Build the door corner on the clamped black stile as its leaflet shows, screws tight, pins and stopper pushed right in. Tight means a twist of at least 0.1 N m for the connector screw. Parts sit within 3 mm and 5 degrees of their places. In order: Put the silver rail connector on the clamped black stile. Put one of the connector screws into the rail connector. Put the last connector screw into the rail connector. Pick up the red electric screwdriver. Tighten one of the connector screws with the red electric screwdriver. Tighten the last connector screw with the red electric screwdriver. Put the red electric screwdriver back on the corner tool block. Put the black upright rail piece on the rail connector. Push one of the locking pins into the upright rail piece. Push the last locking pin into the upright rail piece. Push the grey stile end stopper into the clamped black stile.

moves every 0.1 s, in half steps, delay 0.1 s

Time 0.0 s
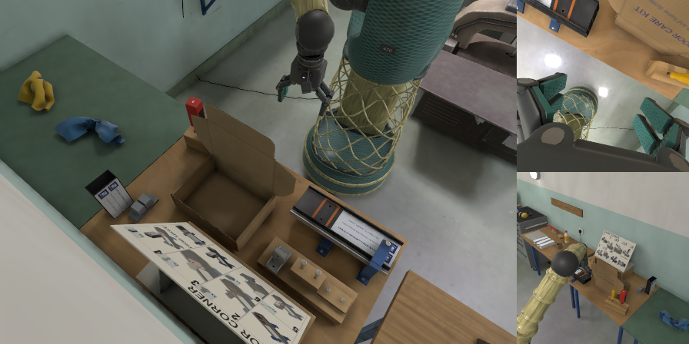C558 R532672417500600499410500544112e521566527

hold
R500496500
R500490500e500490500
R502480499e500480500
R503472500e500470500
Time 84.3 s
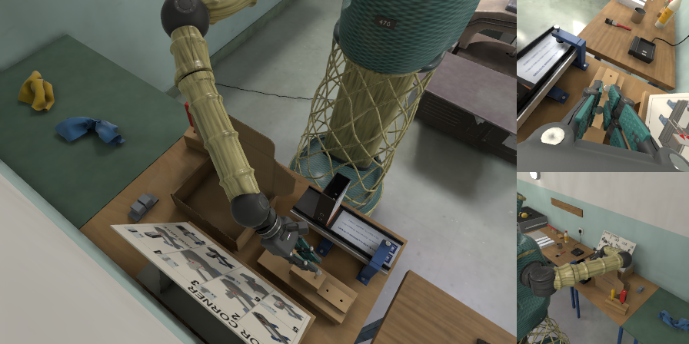C558 R530707313563571468455500411013e456619435

R500488500
R503480500
R502466499
R503452500
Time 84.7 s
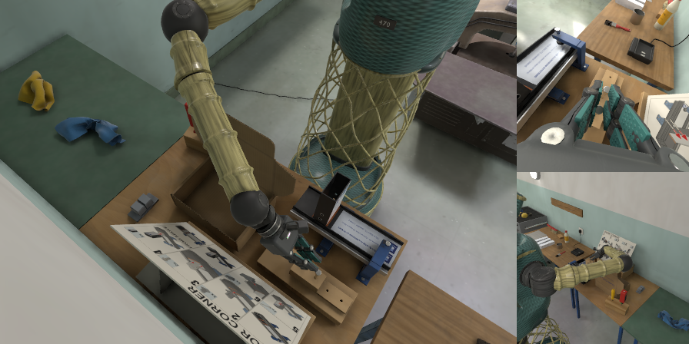C558 R530704313563571468454500411013e454621437

R505440503500498503500
R515438509501494507500
R533448519504490515500e507436487
R555462530506484523500
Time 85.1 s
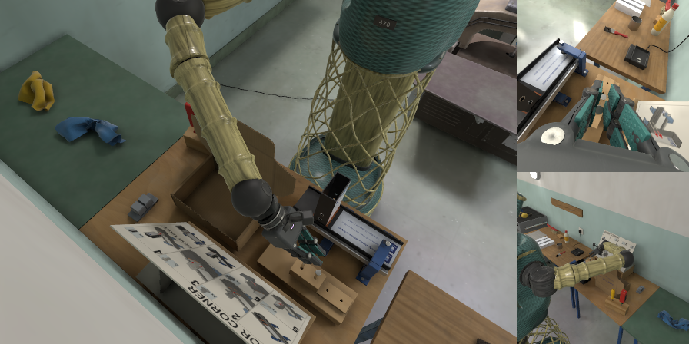C558 R531693314562572469456499410013e453613437

R579476542507478535500
R595488552508472545500
R604496560509468549500e591380428
R606498562509468549500e608388427
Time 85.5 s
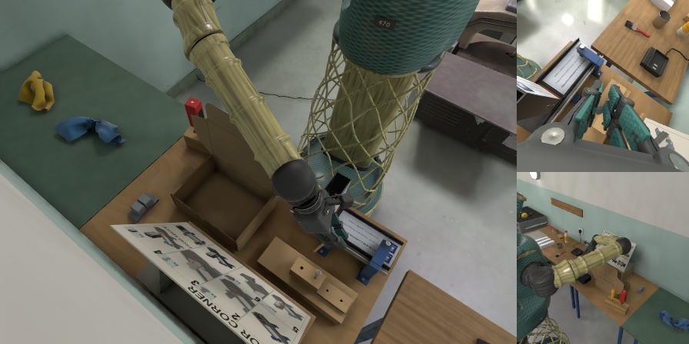C558 R547687322546586480471494404013e463591428

R604500563509468549500e627394425
R598504565506466549500e637400431
R590512574502464547500e636414443
R579518583497460541500e624428457
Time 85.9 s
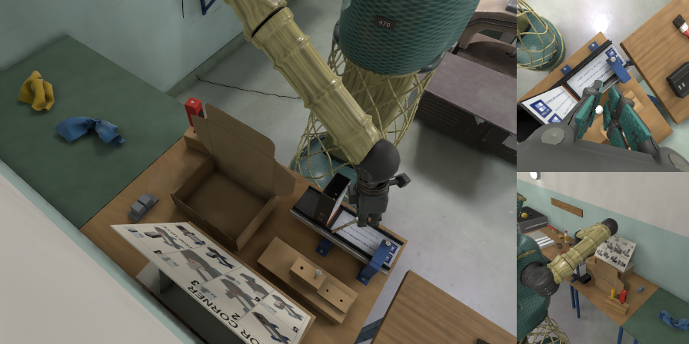C558 R570687336515599493498493400013e488568413

R564526593490456536500e616436469
R551534600488454533500e598458475
R550538604487452528500e595470478
R543540602485452530500e607472476
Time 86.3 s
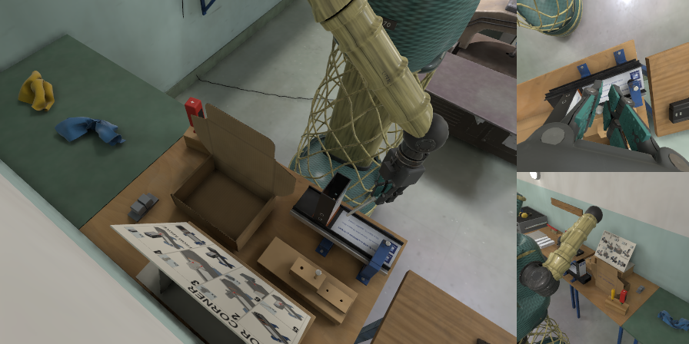C558 R585693356490599486532490406013e513555406

R529542597484454531500e600494474
R513546590482458532500e559542465
R486550575480466536500e522586457
R462552558476472537500e506608457
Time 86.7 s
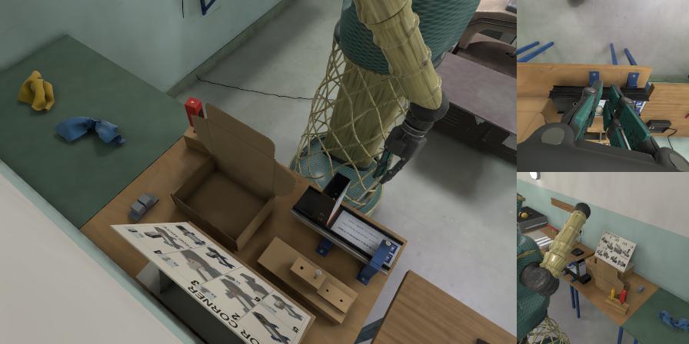C558 R592703377475591468565491424013e531555399

R451550544475478536500e501610463
R452540533477484532500e498600471
R465526523483490524500e488584482
R477516513491496515500e483562491
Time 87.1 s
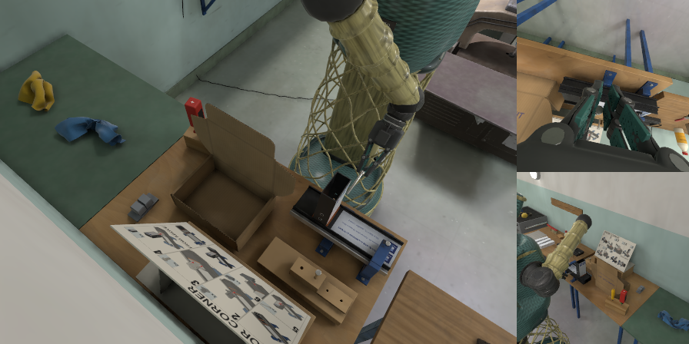C558 R581714388460574446579498439013e530582391

R487510506496498508500e489532496
hold
hold
hold
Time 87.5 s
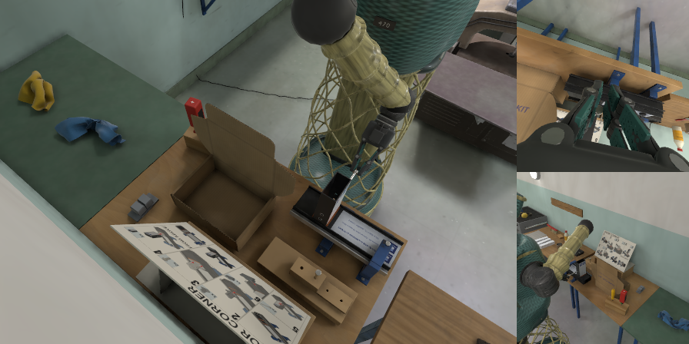C558 R579715389458570443580500440013e529586390

hold
hold
hold
R497498500e484510502
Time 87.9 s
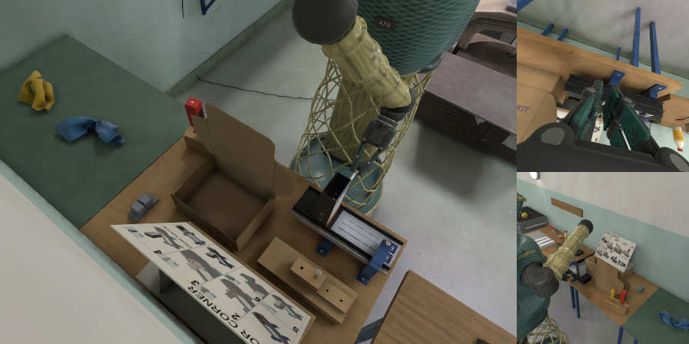C558 R579715389457571443580500440013e529586390

R492500499500502500500e467516503
R484500500e459520507
R484500500e459516507
R486500496e474504506
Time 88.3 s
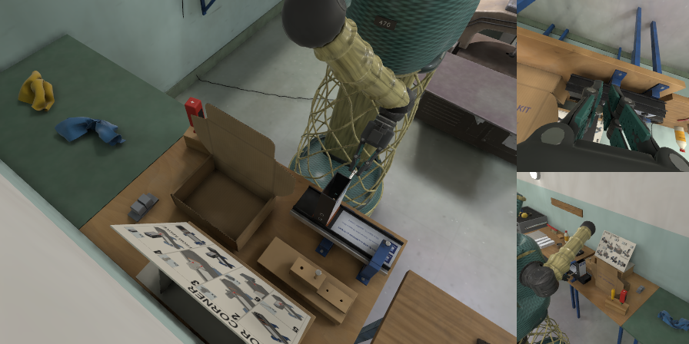C558 R577715389457571444579500439013e521590392

R490500490500500500500e485494504
R489500486e484494505
R485500481
R479500473
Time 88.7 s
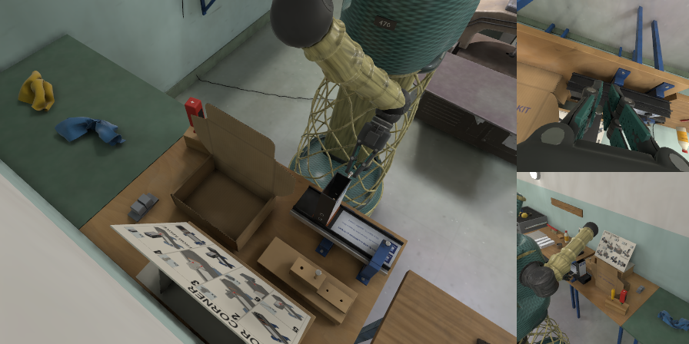C558 R575715387457571444580500439013e519589393

R477500467
R475500466e475486510
R473500466e473488511
R473500466e478486510
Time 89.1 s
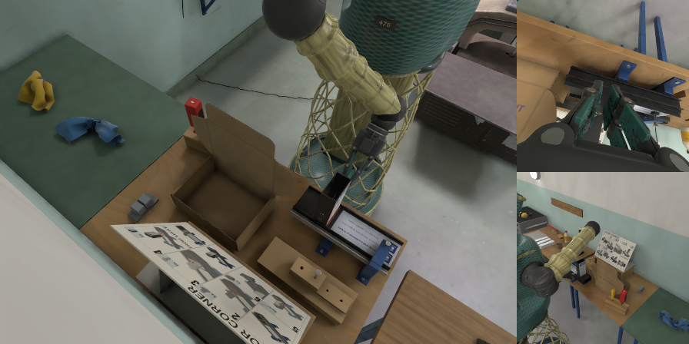C558 R569716379457571444579500439013e513585395

R474498467
R479498473e492480506
R483500478e507478502
R489500486e506484501
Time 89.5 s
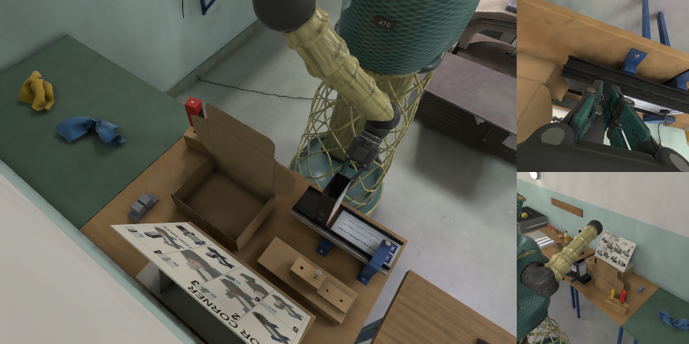C558 R564715373458571444580500440013e511583397

R494498492e501492502
R498498497
hold
hold
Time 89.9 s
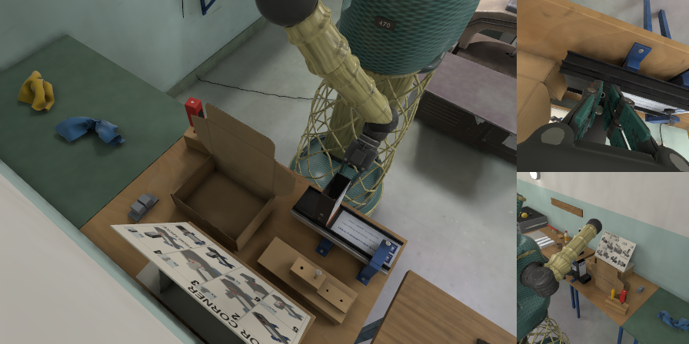C558 R562715371457571444580500440013e512580397

R499500498
R498500497
hold
R496500495
hold
hold
R500500500
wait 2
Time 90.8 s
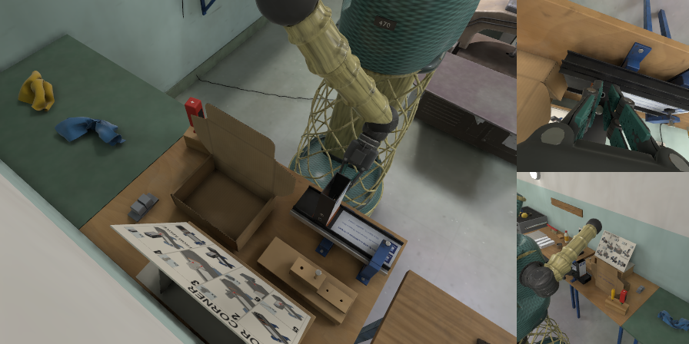C558 R562715371457571444580500440013e512580397

hold
hold
hold
hold
hold
R500500500500500500515
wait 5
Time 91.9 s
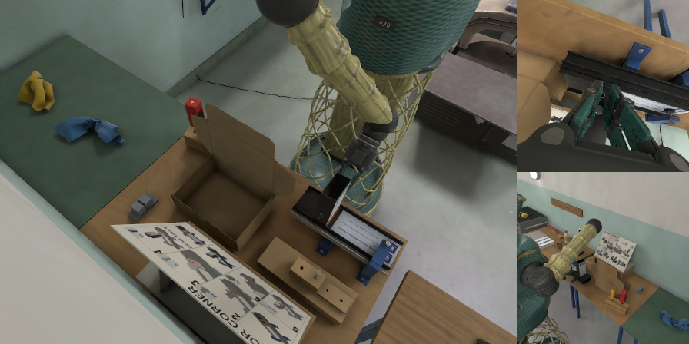C558 R562715371457571444580500440013e512580397

hold
hold
R501498502
R502492503
R508482507502500499500
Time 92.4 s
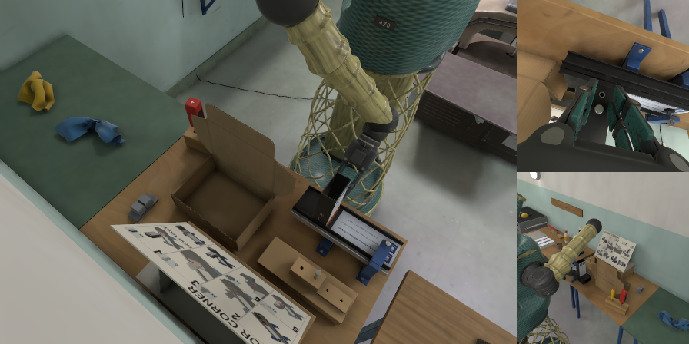C558 R562715371457571444580500440028e512580397

R523468507506500495500
R541454506514500489506e490460516
R559442497522500483500e480450523
R569434484531500478500e472448530
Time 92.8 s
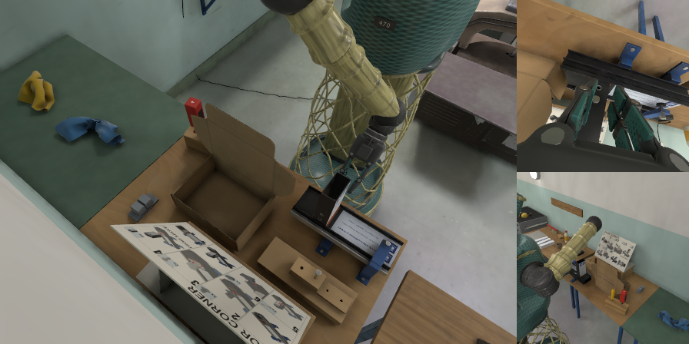C558 R567709372460575447580500440034e512574399

R563432467534500475500e464454532
R548432449533500474500e455466533
R519438431528500475500e448478534
R487446423524500478500e439498533
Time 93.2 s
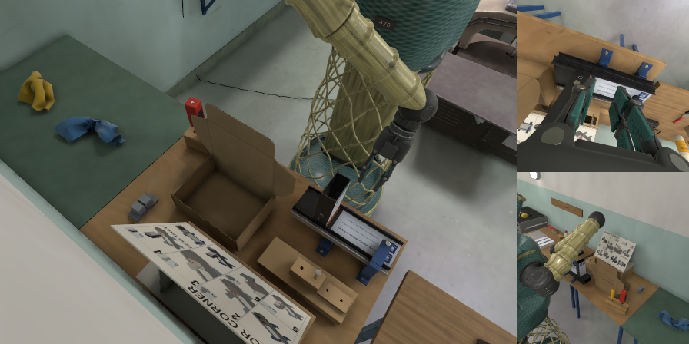C558 R580694366474591467580501440034e505564405

R459450413519500485500e440506530
R442456405514500489500e444512527
R438460406513502487500e451520522
R440468412512506486500e455530518
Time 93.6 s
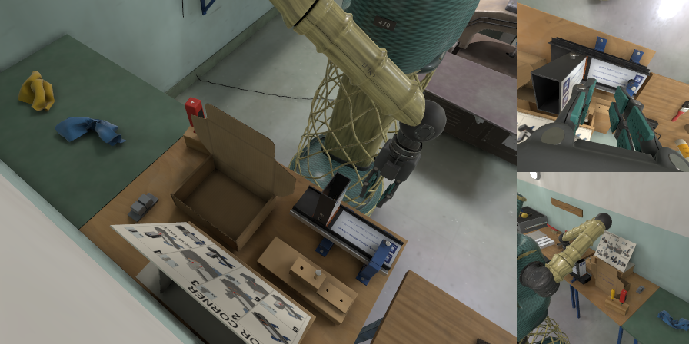C558 R573683347485597481580500440034e493565411

R444482424511514481500e459540512
R450496437511522476500e458552511
R457512450510530471500e456560512
R464526462511538468500e454572513
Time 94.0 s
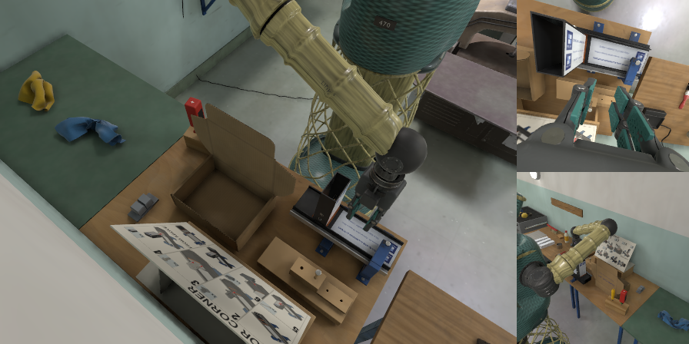C558 R560678330499600492573495432034e484573414

R468530467511542466500
R468532467511544463500
R468534467511544463500
R467534468511544463500e461586521
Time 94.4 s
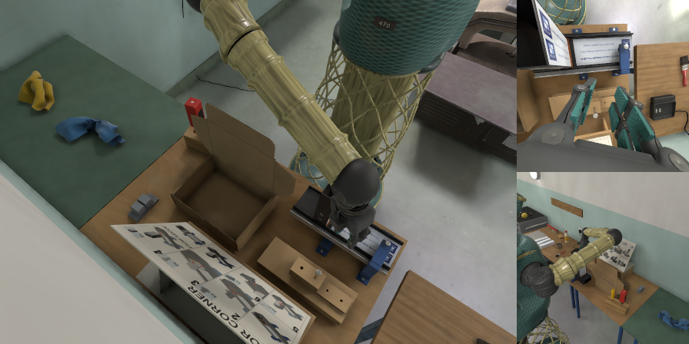C558 R553684322523597498546487412034e474589417

R468532467511542463500
R468534467511544463500
R468534467511544463500
R469532468511542463500
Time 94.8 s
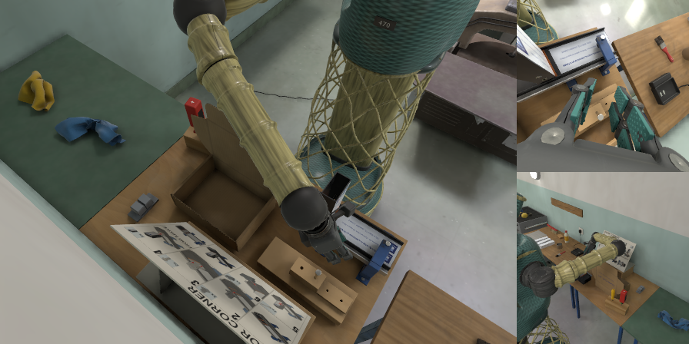C558 R545692315548587495511488401034e467607422

R472528471509538467500
R477524475507532474500
R483516482505524481500e490546516
R491510489503516488500e493534513
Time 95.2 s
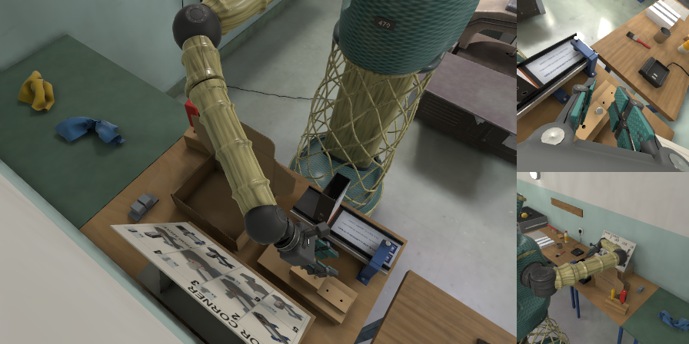C558 R538699308566573484479498402034e463624427

R496504495
hold
R503500500500500500500
R503500500
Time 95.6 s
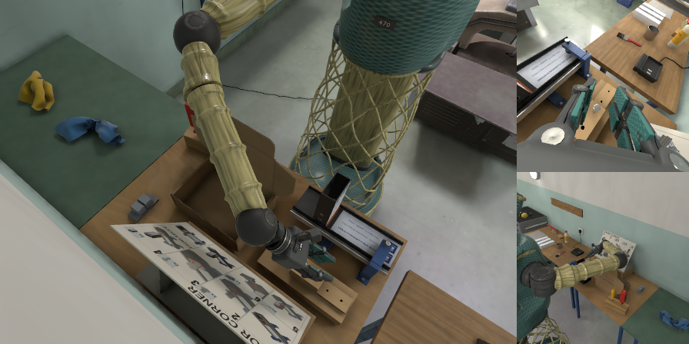C558 R537700307568571481474500403034e463626428

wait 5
R503500500
hold
hold
hold
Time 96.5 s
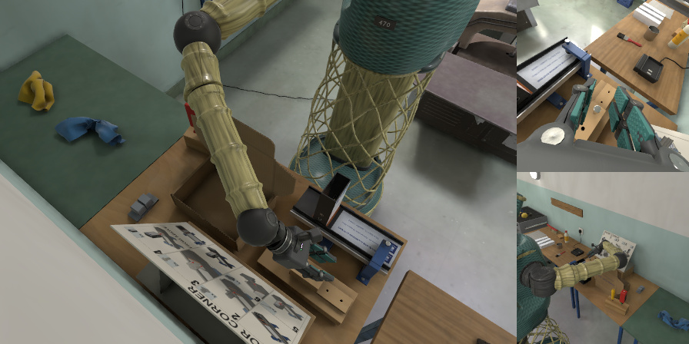C558 R537700307568571481474500403034e463626428

R500504500
R503510500
R504520499
R504524499
R504522499
